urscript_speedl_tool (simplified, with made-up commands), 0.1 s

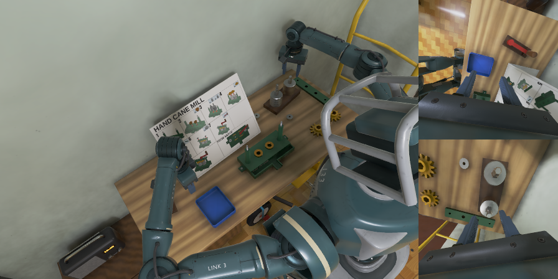R 245 900 951, 1 100 0, -90 1 43, 48. L -183 797 387, 0 100 0, -60 0 80, 52. Base. Camera 1053, -11 82 56, 99 14 0

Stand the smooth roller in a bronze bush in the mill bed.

right: speedl(in_tool([-0.019, -0.001, 0.003, 0.02, -0.01, -0.06]), a=5)
right: rq_move(143)
left: speedl(in_tool([0.000, 0.000, 0.000, 0.00, 0.00, 0.00]), a=5)
left: rq_move(135)
set_base([0.000, 0.000, 0.00])
